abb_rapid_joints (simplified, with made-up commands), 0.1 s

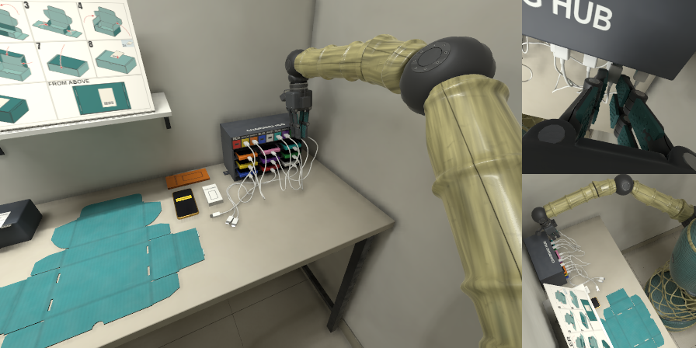R joints 121 8 40 51 -38 -92 -2, 937 -112 180, -17 -8 -98, 45 -89 0, 15. Torso joints 485. Base. Camera 139 3 532, 83 3 -56, 3 -100 0
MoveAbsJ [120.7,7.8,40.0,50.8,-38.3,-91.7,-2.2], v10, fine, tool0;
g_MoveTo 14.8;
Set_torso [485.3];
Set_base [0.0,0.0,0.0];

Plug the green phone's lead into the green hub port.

MoveAbsJ [120.4,7.5,39.9,50.0,-38.3,-92.0,-2.4], v40, fine, tool0;
g_MoveTo 0.0;
Set_base [0.1,0.0,0.0];
